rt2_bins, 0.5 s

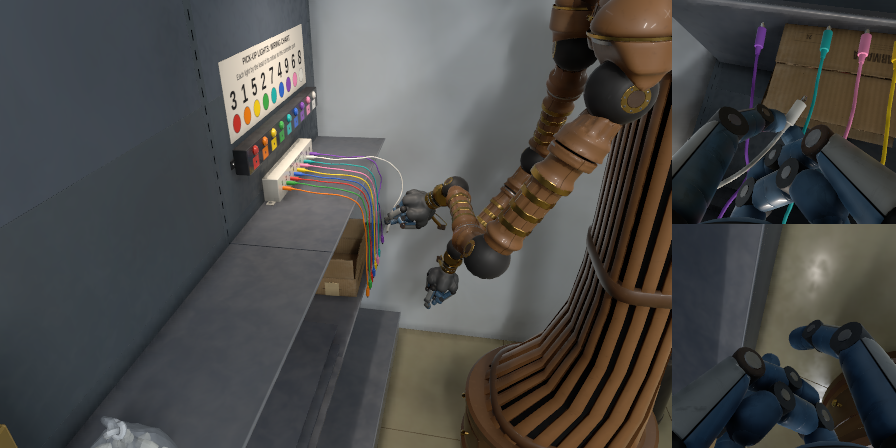R 442 -325 381, 30 -2 -95, -82 50 -27, 0, tips 0 28 137, 20 1 179, 0 -25 92, -20 0 178. L 595 -228 796, 76 -25 -60, -36 60 -71, 0, tips 0 -29 135, 10 0 178, 0 27 87, -10 0 178. Base. Camera 379 1309 1641, 23 -85 -48, -97 -23 -5

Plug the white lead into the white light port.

0 128 128 128 128 128 128 255 128 128 128 128 128 128 128 128 128 128 128 128 125 127 169 178 124 74 255 128 128 128 128 128 128 128 128 128 128 128 128 128 128 128
